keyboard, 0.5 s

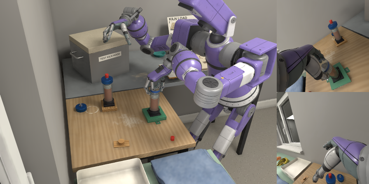R -93 456 1192, 12 62 -77, -84 -35 -41, 96, tips 15 -12 123, 21 106 124, 4 106 125, -13 107 122. L 82 665 1072, 0 100 0, 95 0 33, 44, tips 15 -16 125, 24 -76 126, 6 -75 126, -10 -40 66. Base. Camera 818, 0 53 85, 100 0 0

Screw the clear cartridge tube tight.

L> a1 f1 e18 x17 thumb 0 -16 -3 index -1 8 -1 middle 0 4 -2 ring 0 0 -5
